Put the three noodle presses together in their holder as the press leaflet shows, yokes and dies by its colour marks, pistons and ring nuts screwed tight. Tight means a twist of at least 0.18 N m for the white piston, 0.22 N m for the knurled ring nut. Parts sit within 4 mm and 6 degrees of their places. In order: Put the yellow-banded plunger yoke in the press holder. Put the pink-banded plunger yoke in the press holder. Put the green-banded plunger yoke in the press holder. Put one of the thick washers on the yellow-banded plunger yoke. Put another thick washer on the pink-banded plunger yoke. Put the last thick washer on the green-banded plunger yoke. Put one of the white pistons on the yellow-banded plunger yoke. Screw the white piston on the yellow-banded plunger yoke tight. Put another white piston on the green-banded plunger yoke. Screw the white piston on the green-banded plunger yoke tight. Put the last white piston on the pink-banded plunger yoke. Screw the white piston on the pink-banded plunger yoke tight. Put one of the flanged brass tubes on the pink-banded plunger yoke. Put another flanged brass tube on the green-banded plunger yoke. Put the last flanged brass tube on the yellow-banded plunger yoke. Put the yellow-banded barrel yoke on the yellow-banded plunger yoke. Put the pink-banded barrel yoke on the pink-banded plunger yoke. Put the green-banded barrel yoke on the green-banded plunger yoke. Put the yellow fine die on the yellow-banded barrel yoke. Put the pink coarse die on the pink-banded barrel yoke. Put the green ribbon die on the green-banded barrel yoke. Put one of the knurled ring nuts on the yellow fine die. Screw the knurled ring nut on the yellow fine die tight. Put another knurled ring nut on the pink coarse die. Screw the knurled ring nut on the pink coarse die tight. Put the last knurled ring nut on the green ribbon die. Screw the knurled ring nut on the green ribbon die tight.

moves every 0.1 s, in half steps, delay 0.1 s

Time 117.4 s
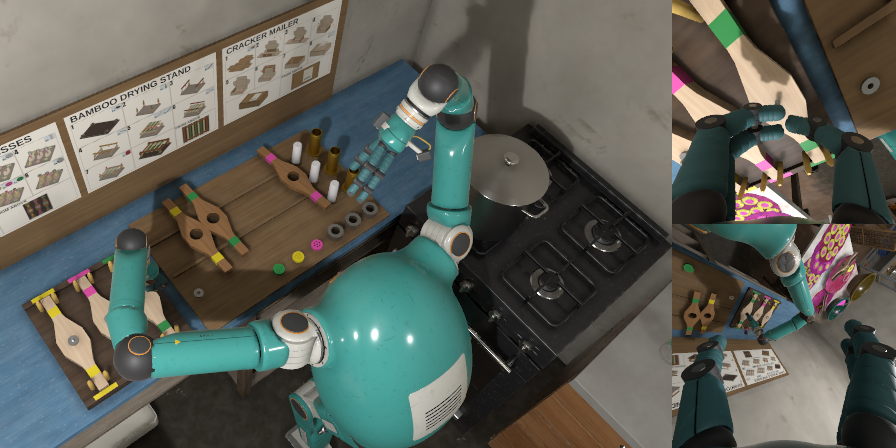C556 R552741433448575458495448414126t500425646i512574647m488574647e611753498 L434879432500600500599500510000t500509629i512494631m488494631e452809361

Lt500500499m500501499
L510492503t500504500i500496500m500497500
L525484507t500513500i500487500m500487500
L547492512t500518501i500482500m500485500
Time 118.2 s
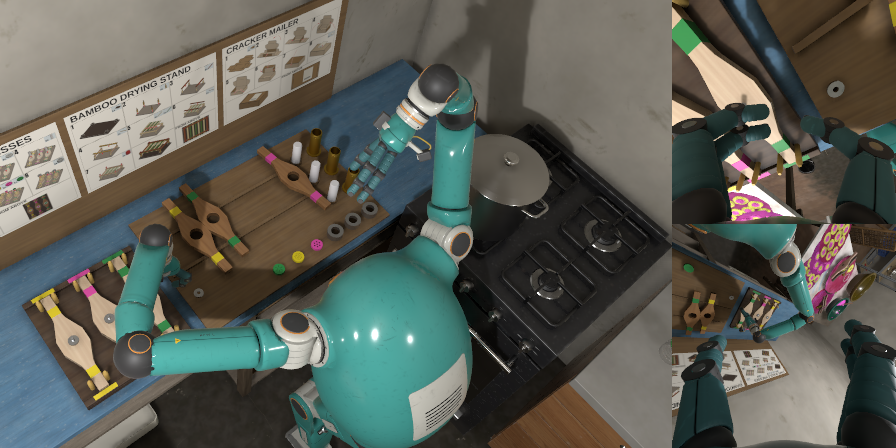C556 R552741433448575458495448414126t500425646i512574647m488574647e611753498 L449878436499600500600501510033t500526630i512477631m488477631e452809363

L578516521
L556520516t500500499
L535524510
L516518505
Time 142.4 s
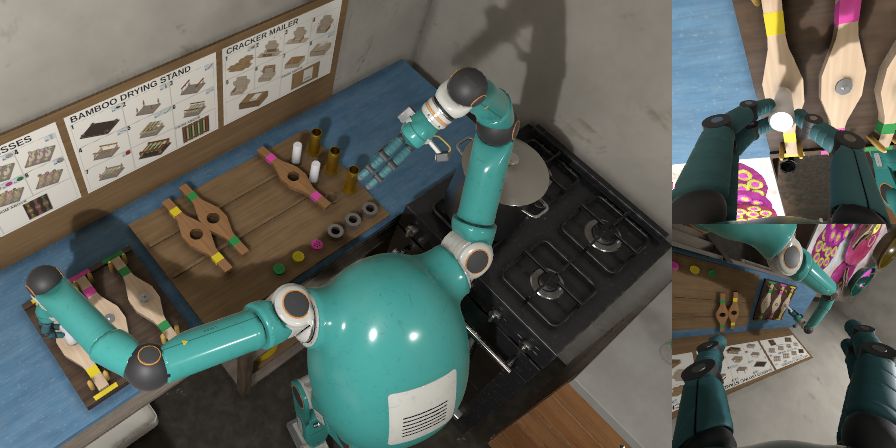C556 R560741441439574472474448418126t500425646i512574647m488574647e634753489 L396869398497600501591502541018t500518646i512483646m488483646e458809356

L499502497500616500500e498508499
L496502498500606500500
L498502499500566500500
hold
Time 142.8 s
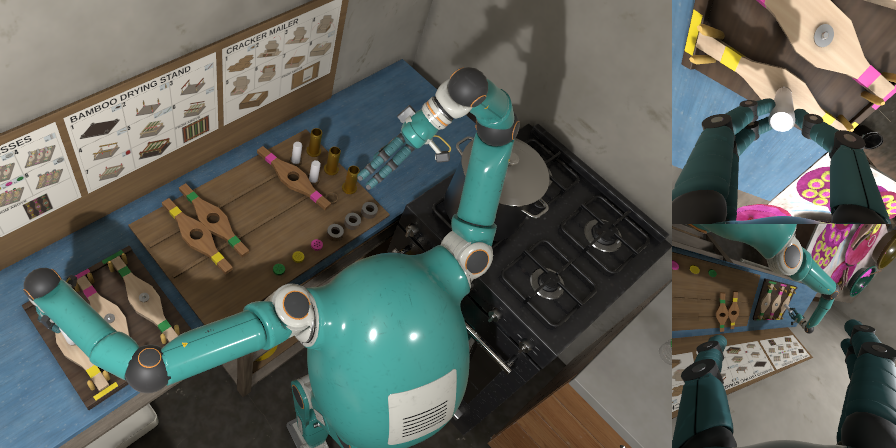C556 R560741441439574472474448418126t500425646i512574647m488574647e634753489 L396869398498600503593503463018t500518646i512483646m488483646e459810356

hold
hold
L498500499t500492497i500507498m500506498
L498498499500496500500t500501500i500501500m500501500
L499498502500482500500t500501500i500499500m500499500
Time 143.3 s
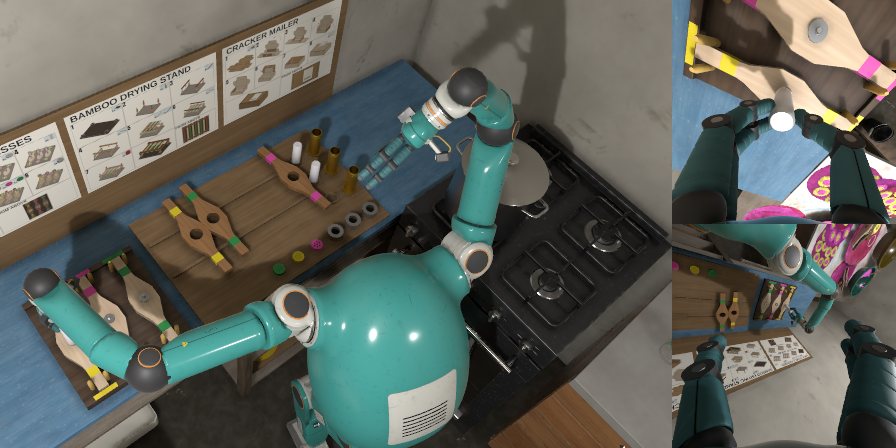C556 R560741441439574472474448418126t500425646i512574647m488574647e634753489 L395869398498600503591503460019t500518646i512482647m488483646e459810356

L499500502499460502500t500502500i500497500m500497500
L500500500499428502500t500503500i500496500m500496500e502504496
L502500501500398500500t500505500i500495500m500495500
L501500503500386500500
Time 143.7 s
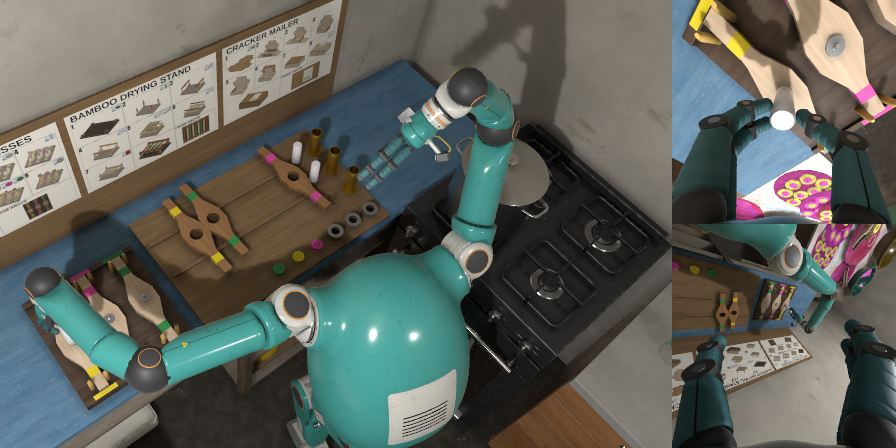C556 R560741441439575472474448418126t500425646i512574647m488574647e634753489 L395869398497600502600503500026t500522646i512479647m488479646e459810355

L499500502500382500500e498496505
L499500502500382500500
L499500502500382500500
L500500500500380500500e498498505
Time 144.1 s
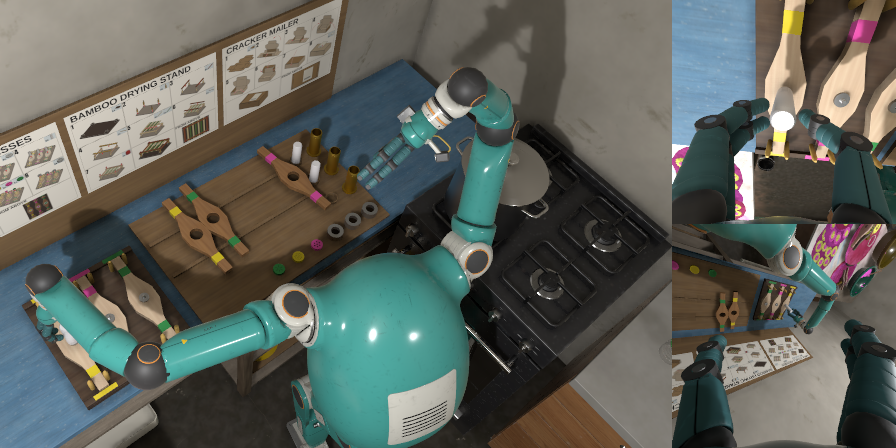C556 R560741441439574472474448418126t500425646i512574647m488574647e634753489 L395869398497600499562503578032t500525646i512476647m488476646e458809357

L500500500499384502500
L499500502499384502500
L499500502500382500500e493496510
L500500500500384500500
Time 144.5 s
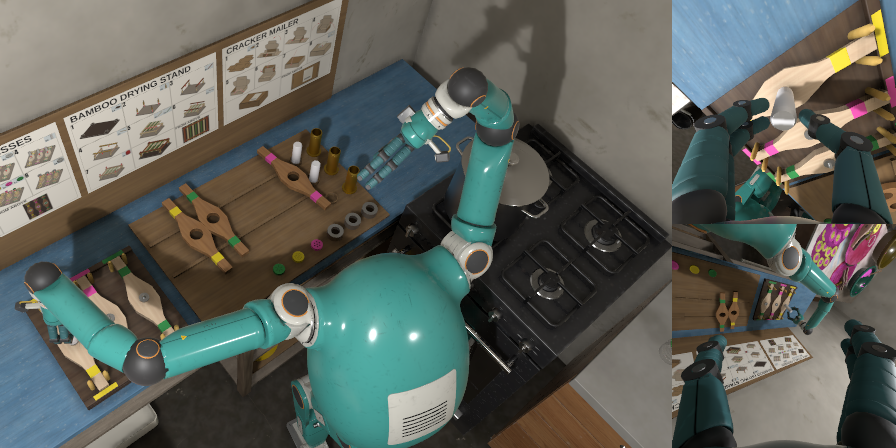C556 R560741441439575472474448418126t500425646i512574647m488574647e634753489 L395869398499600497478503597033t500525646i512476647m488476646e457807358

L498500499500384500500
L498502499500382500500e498500505
L498500499500382500500
L498500499499382502500
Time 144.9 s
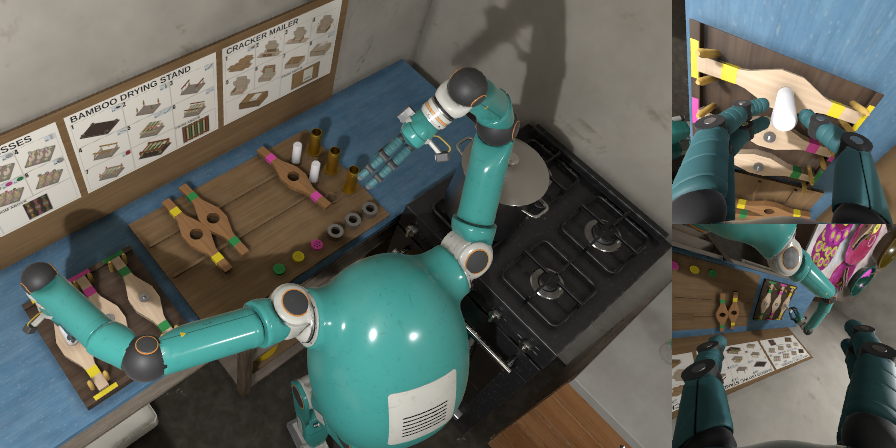C556 R560741441439574472474448418126t500425646i512574647m488574647e634753489 L395869398502600498410503543033t500525646i512476647m488476646e457807360

L498500499497384501500e499500502
L500500500500384500500
L500500500500382500500
L501502498500382500500e502498495
